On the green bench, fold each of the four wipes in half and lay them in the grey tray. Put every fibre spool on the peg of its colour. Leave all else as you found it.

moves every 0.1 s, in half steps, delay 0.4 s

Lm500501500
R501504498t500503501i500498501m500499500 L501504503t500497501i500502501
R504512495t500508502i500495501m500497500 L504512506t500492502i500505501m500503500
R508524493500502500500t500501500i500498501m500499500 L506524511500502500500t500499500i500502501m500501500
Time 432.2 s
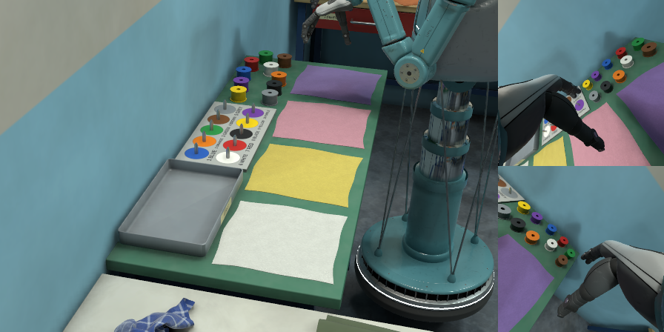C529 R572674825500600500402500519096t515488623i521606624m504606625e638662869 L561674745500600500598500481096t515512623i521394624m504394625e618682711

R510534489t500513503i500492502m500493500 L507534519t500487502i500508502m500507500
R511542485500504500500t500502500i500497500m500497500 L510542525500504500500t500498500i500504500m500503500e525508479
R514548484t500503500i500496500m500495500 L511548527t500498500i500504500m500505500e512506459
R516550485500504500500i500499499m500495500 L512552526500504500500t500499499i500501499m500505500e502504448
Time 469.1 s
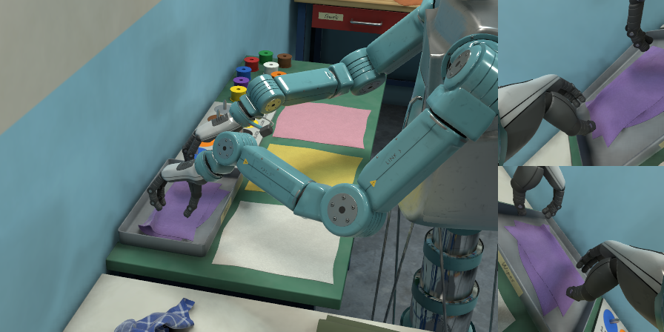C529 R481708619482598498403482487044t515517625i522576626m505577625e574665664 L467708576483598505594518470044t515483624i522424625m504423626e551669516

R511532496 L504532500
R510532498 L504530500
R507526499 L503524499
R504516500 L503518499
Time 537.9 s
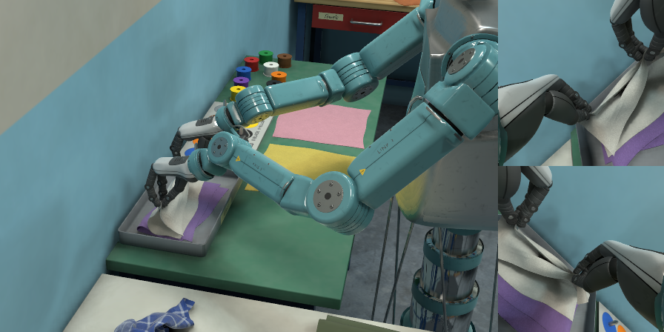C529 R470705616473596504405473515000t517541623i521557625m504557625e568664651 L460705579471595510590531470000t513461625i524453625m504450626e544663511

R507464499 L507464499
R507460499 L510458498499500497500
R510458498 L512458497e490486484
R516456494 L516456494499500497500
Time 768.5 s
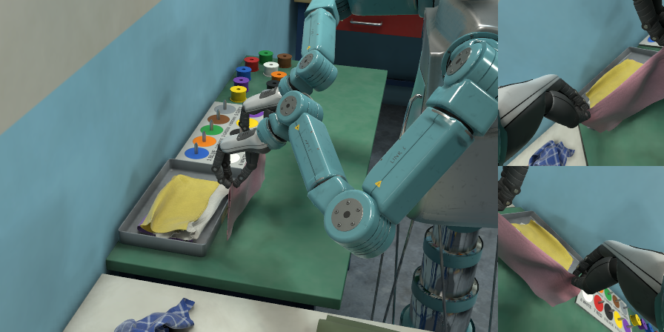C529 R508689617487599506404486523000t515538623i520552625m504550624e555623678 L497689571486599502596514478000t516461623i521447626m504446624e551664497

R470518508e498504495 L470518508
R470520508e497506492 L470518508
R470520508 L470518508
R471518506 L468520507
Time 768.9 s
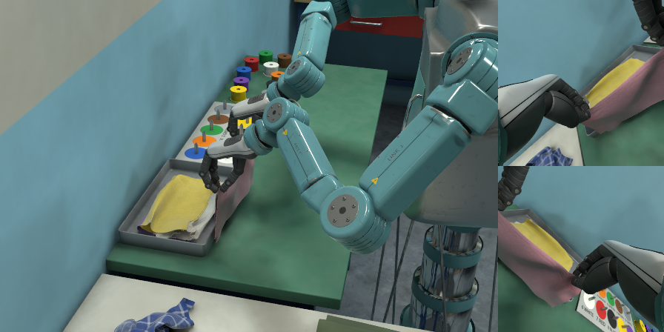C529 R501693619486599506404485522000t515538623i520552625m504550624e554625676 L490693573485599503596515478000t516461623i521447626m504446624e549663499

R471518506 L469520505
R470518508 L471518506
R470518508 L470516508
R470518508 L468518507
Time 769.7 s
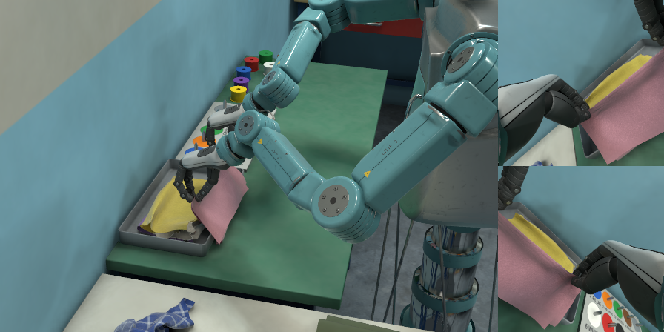C529 R488701622486599506404485523000t515538623i520552625m504550624e553628672 L477701576485599503596515478000t516461623i521447626m504446624e546663506

R468518507 L468516507500500500500
R467516509500500500500 L468516507
R470516508 L467514509
R470512508 L470514508
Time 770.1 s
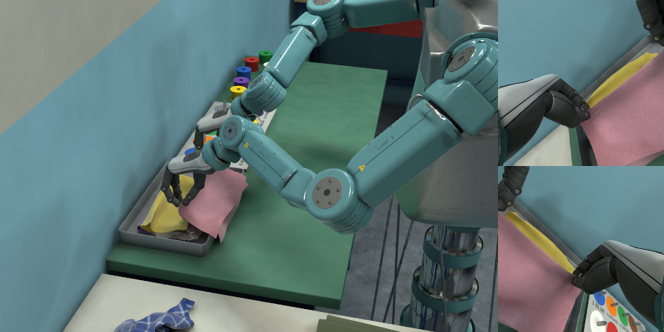C529 R482705623486599505404486523000t515538623i520552625m504550624e552630670 L470705578486599503596514478000t516461623i521447626m504446624e544662510

R471512506500500500500 L472512507500500500500
R473512505 L473512505
R478510505 L476510504
R480508506 L480508504
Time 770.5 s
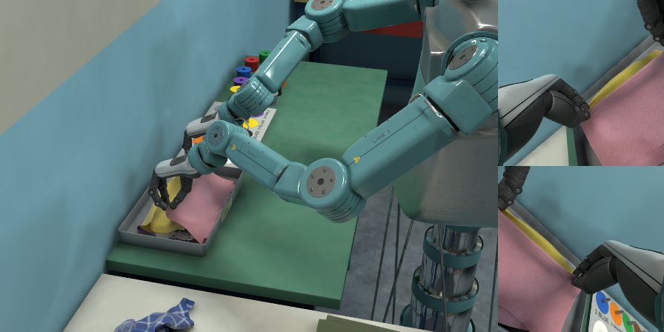C529 R475708625487599506404486523000t515538623i520552625m504550624e551632665 L463708579486599503596514478000t516461623i521447626m504446624e541660516

R482506505 L485506504
R485506504 L485506504
R490506502 L488504503
R493504501 L492504503
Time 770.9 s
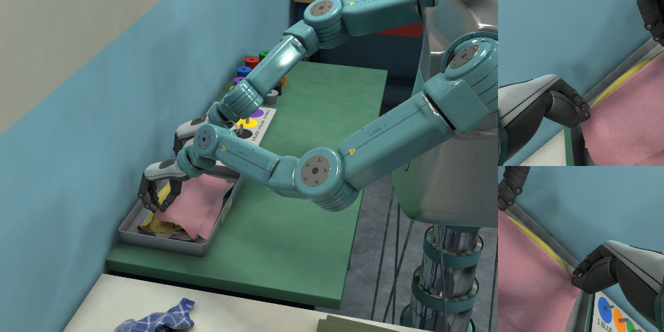C529 R469711626487599506404486523000t515538623i520552625m504550624e550634661 L458711581486599503596514478000t516461623i521447626m504446624e539658522

R496502500
hold
R500500500 L500500500
hold
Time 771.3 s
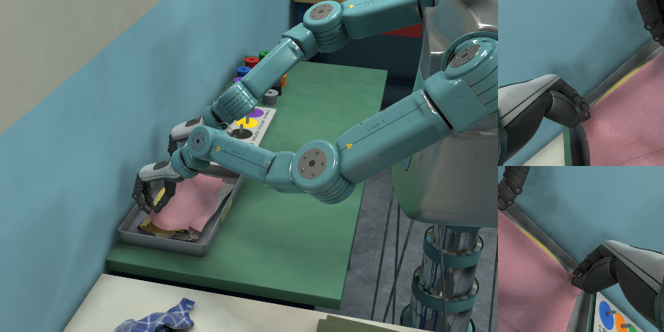C529 R467712627487599506404486522000t515538623i520552625m504550624e550635658 L455712581486599503596514478000t516461623i521447626m504446624e538656525

hold
hold
hold
L501500503
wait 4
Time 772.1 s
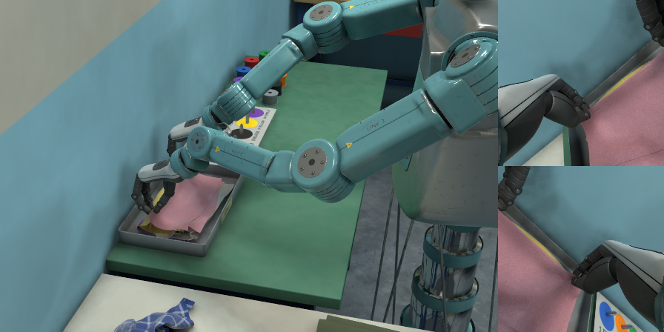C529 R466712627487599506404486523000t515538623i520552625m504550624e550635657 L455712581486599503596514478000t516461623i521447626m504446624e538656526

Rt501508497i500495497m501501499 Lt501493498i500507497m500499500
Rt500497500i501506500m501510501 Lt500504500i500495499m500492501
Rt500489501i501514500m500514500 Lt499512501i500487500m500487501
Rt500487502i500514501m500514501 Lt499514502i500486500m500489501
Lt500509501i500491500
Rt500496500i500503500 Li500497500
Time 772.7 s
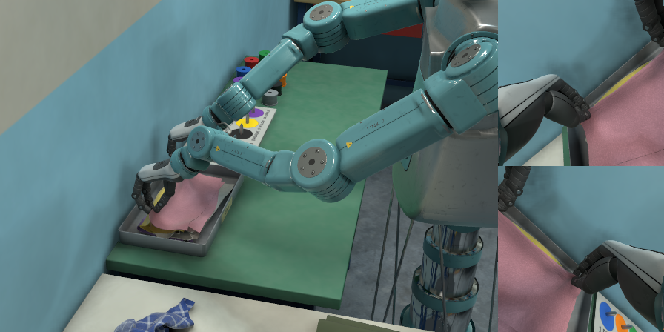C529 R466712627487599506404486523000t516538623i521553625m504552625e550635657 L455712582486599503596514478000t516461623i521446626m504445624e538656526

Rm500501500 Lt500501500
hold
hold
hold
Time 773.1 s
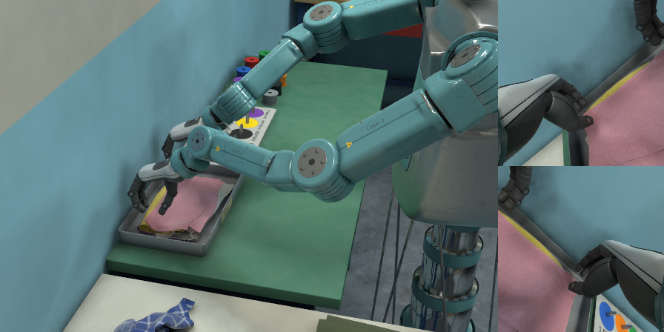C529 R466712627487599506404486523025t515527625i521567626m504567625e550635657 L455712582486599503596514478025t515473624i521433625m504433625e538656526

R500492500 L500494500
R500484500 L500484500
R501472503502500501500 L500472500499500502500
R501464503501500503500i500501500m500501500e496474518 L501464498i500499500
R504458500e496468522 L505458498e491492476
R512458499t500498500i500502500m500502500 L511456496t500501500i500498500m500498500
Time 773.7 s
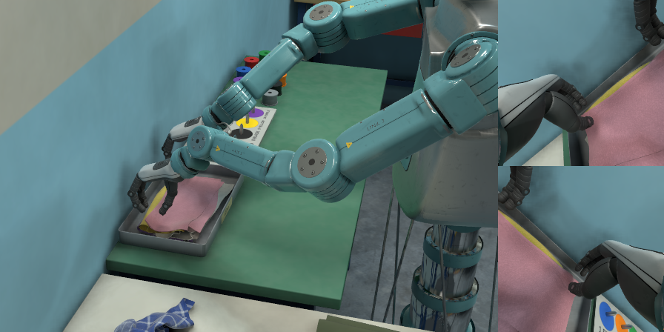C529 R466711627487599506404486522026t516526624i521567625m504567625e550635658 L455712582486599503596514478026t515474624i521433625m504433625e538656526

R517458497 L518458495
R520460494t500497500i500503500m500503500 L522462495t500503500i500498500m500497500
R528468493 L530470492500500500500t500503500i500498500
R535476492t500497500i500503500m500503500 L535476492i500498500m500498500
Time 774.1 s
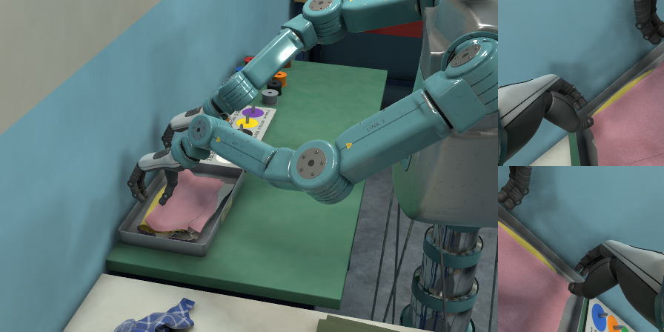C529 R467704627485599506404484522027t516526624i521568625m504568625e549630661 L455704582485599502596515478027t515474624i521432625m504433625e537655523

R540482490t500496500i500503500m500503500 L540482490t500504500i500496500m500497500
R540486490501500498500e505484518 L544486490t500502500i500498500m500498500
R543488489t500496500i500504500m500504500 L544486490t500505500i500495500m500495500
R543488489i500502500m500503500 L543488489499500497500t500502500i500498500m500498500
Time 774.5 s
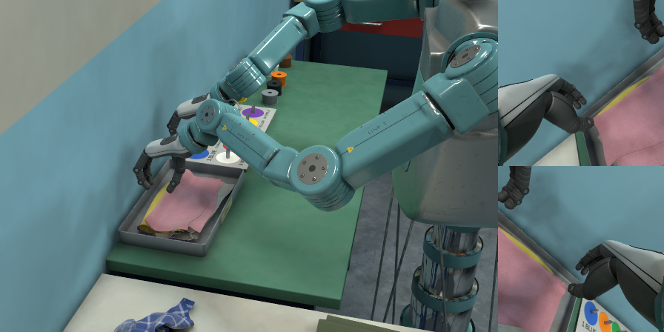C529 R471696626485599506404484522032t515523624i521571625m504571625e550625667 L460696580485599503596515478032t515476624i521430625m504430625e537655517

R540488490499500497500t500496500i500504500m500504500 L540488490t500505500i500495500m500495500
R537488493i500502500m500502500 L537490491t500502500i500498500m500498500
R528492493t500497500i500503500m500503500 L529490494t500504500i500497500m500497500
R520494496 L520494496i500498500m500498500
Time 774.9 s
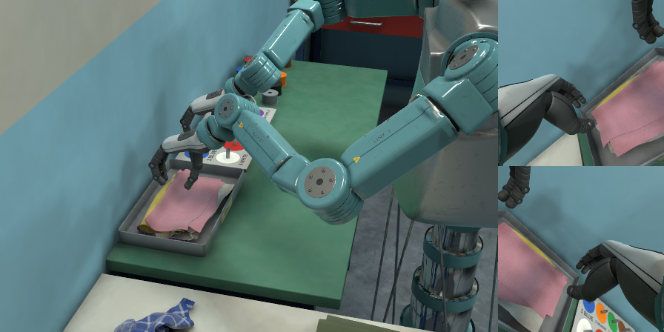C529 R480693624486599506404485522040t515519624i521574625m504574625e551622671 L469693578485599503596515478038t515480624i521426625m504426625e540658510

R510498498 L510498498
hold
hold
hold
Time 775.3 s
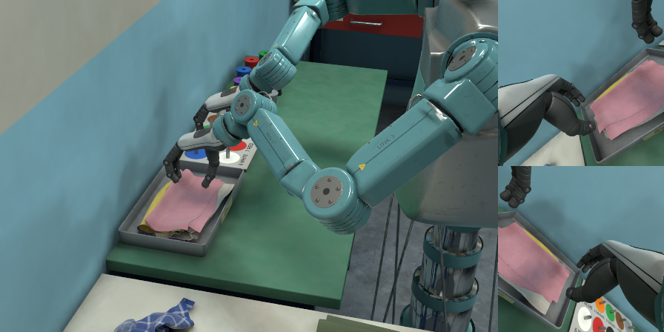C529 R488690622487599506404486522047t515516624i521578625m504578626e553622675 L477690576486599502596514478046t515483624i521422625m504422625e542659506

B499497501
B497492506
B495484513
B492474520
B490466526
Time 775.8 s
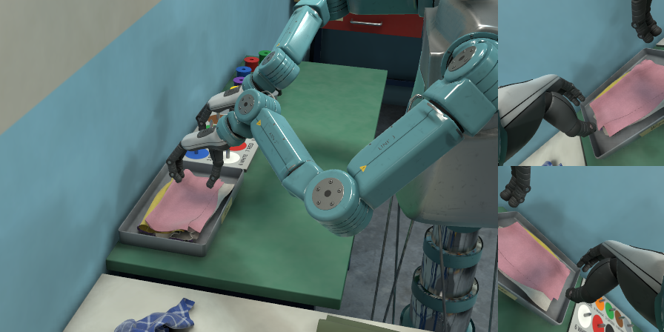C529 R489690622487599506404486522049t515515624i521579625m504579626e553621675 L478690576486599502596514478050t515485624i521421625m504421625e543659506

B488459531
B486452536
B484447541
B484442544
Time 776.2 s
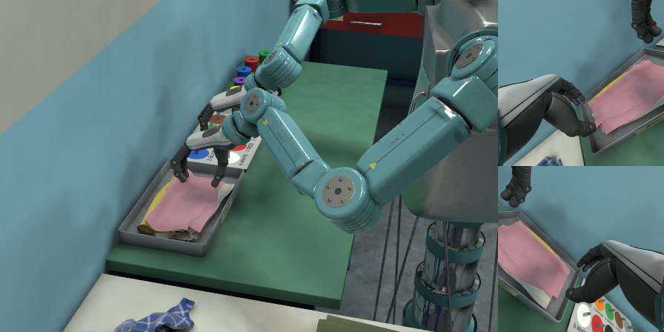C529 R491690623487599506403486519049t515515624i521579625m504579626e553621679 L481690577486599502597514481050t515485624i521421625m504421625e549659509

B483439547
B482436549
B482435550
B482435550
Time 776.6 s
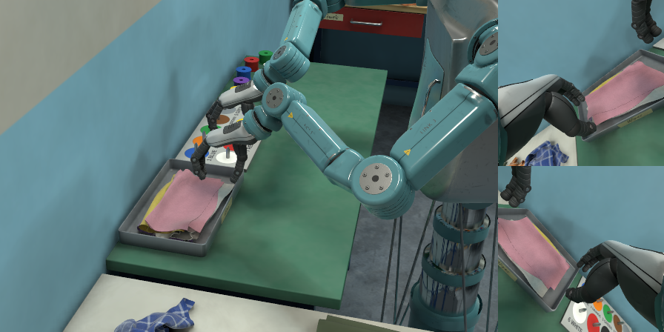C529 R496690629486599504401486508049t515515624i521579625m504579626e551621690 L492690581486599500599514492050t515485624i521421625m504421625e566659521

B482436549
L498500499501500498500 B483438547
L500500500 B484442544
B485447541
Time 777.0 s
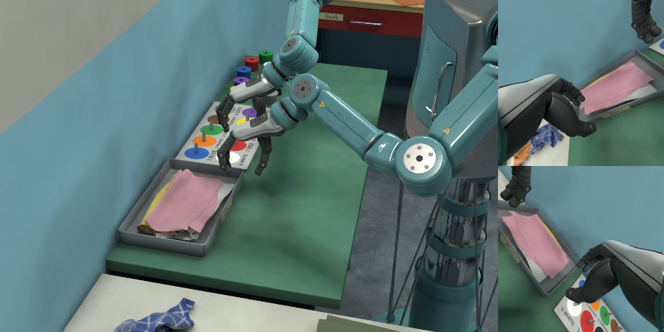C529 R502690636486599502401486493049t515515624i521579625m504579626e547621705 L505690589486599498599514507050t515485624i521421625m504421625e587659541

B486452537
B487458532
B489466526
B492474520
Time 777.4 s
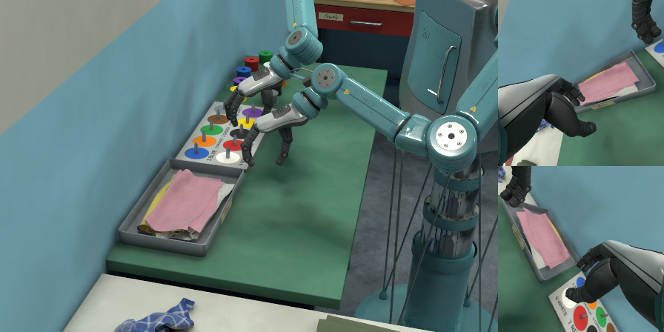C529 R506690645486599500403486479049t515515624i521579625m504579626e541621720 L516690599487599497597513521050t515485624i521421625m504421625e604659563

B495482514
B497491508
hold
hold
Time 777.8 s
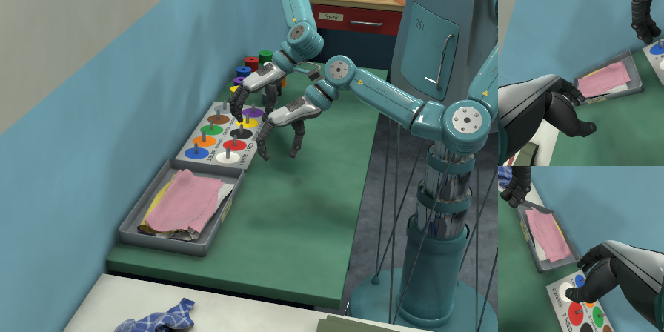C529 R508690651486599498406486469049t515515624i521579625m504579626e536621729 L523690606487599495594514531050t515485624i521421625m504421625e615659579

hold
hold
hold
hold
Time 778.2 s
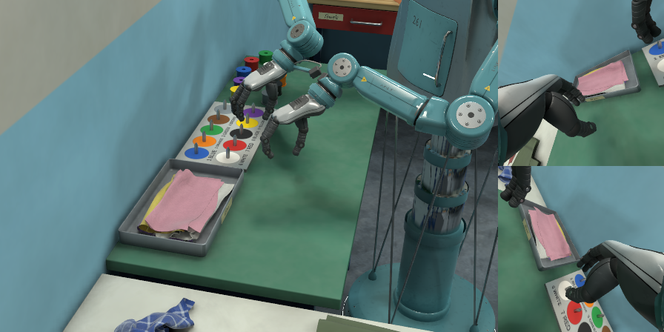C529 R509690652486599498407486466049t515515624i521579625m504579626e534622731 L525690608488599495593513534050t515485624i521421625m504421625e617659584

hold
R499502511t500499500i500501500
R498502523502498501500m500501500
R498504537504498500500
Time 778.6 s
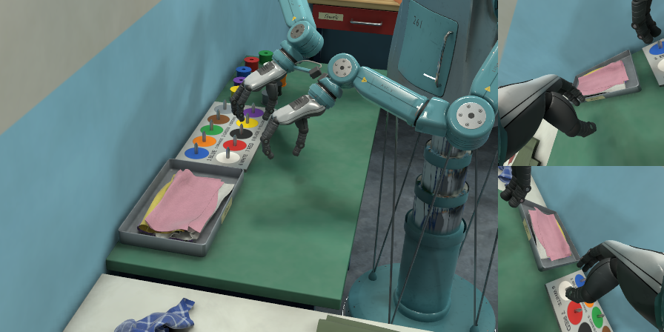C529 R509690652486599498407486466049t515515624i521579625m504579626e534621731 L525690608488599495593513533050t515485624i521421625m504421625e617659583

R498504547506498501500t500499500i500501500
R498506561508496502500
R497506572509496500500t500498500i500502500m500501500e501486558
R496506580509496500500e503484563
